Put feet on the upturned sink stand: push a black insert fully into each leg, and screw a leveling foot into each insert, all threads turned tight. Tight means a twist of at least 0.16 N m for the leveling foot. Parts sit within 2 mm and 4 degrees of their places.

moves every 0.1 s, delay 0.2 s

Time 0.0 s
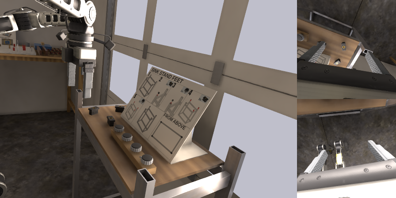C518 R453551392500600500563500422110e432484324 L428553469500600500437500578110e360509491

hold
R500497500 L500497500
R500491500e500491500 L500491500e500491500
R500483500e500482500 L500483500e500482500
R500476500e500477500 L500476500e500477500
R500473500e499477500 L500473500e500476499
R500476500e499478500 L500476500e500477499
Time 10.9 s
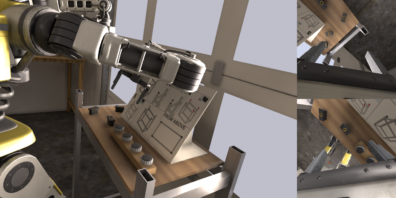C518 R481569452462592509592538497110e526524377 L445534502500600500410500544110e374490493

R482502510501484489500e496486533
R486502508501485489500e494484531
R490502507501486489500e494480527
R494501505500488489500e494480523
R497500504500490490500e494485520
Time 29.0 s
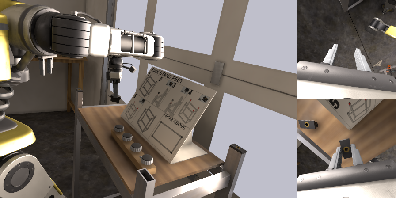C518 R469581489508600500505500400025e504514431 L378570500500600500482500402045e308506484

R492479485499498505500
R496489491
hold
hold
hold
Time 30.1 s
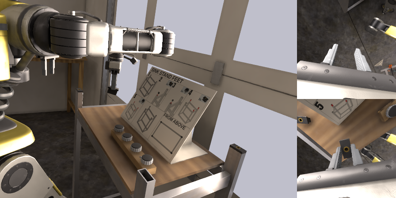C518 R469570477500600500505500400025e511509419 L383570501500600500477500403045e313506488

B500500451
R501500499 B500500445
L501500500 B500500438
B500500433
B500500428
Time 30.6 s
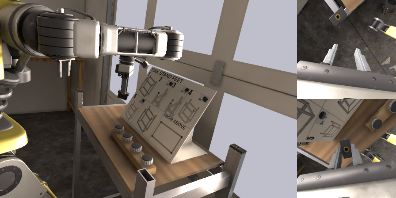C518 R484570462500600500485500401025e515509397 L405570502500600500459500409045e333506502

B500500424
B500500420
B500500418
B500500417
B500500417
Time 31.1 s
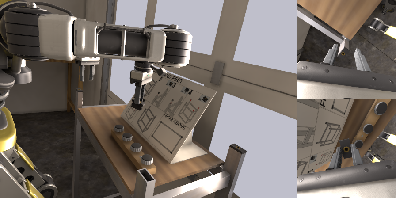C518 R500570437500600500461500408025e514509370 L434570496500600500437500422045e360506514

B500500417
B500500419
B500500421
B500500424
B500500428
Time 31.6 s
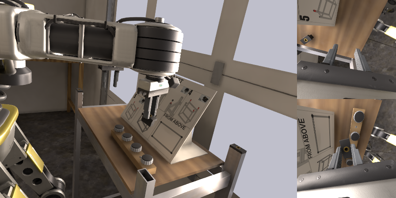C518 R510570404500600500435500424025e502509335 L464570480500600500417500445045e400506519

B500500434
B500500440
B500500446
B500500452
B500500460
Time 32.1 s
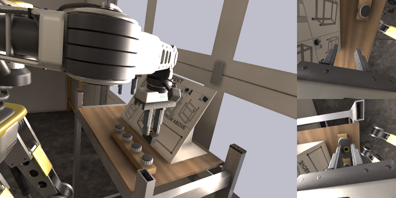C518 R510570375500600500418500443025e485509310 L485570460500600500406500467045e434506514

B500500468
R500500501 L499500501 B500500476
B500500485
R500500501 B500500493
L500500501
